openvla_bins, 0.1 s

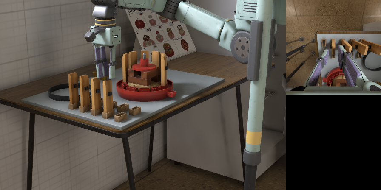R -114 -73 1520, 1 95 30, -80 -17 58, 28. Camera 554, -1 -95 -30

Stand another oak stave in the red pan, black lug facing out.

128 133 130 128 128 128 59
